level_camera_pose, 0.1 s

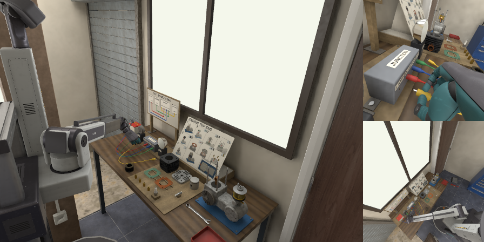R -299 922 1603, 38 90 20, 59 -7 -80, 0, tips 19 37 104, 19 58 105, 7 32 70, -8 28 63, -17 31 56. Base. Camera 1729, 2 40 91, 100 -4 0
R425731651538590520559493420000t500500500i500500500m500500500r500500500l500500500 B500500500

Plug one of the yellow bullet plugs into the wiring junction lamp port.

R427731652538590522562493422001t501508494i501495498r499500500l501500501
